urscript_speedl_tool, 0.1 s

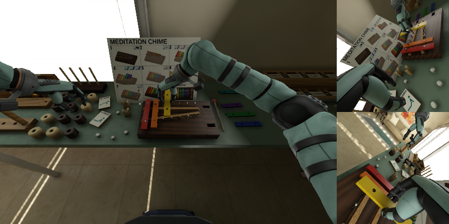R -6 336 341, 0 100 0, -100 0 4, 20, tips 12 21 105, 18 53 106, 3 54 105. L -301 284 265, 0 100 0, -58 0 -82, 17, tips 12 -19 105, 12 -60 106, 5 -37 62. Base. Head 0 34. Camera 1234, 0 77 64, 100 0 0

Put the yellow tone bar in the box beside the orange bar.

speedl(in_tool([0.020, 0.046, 0.094, 0.00, 0.01, -0.06]), a=5) # right
rq_move(240) # right
set_thumb([0.000, 0.000, 0.000]) # right
set_index([0.000, 0.000, 0.000]) # right
set_middle([0.000, 0.000, 0.000]) # right
speedl(in_tool([0.000, 0.000, 0.000, 0.00, 0.00, 0.00]), a=5) # left
rq_move(202) # left
set_thumb([0.000, 0.000, 0.000]) # left
set_index([0.000, 0.000, 0.000]) # left
set_middle([0.000, 0.000, 0.000]) # left
set_base([0.000, 0.000, 0.00])
set_head([0.00, 0.00])
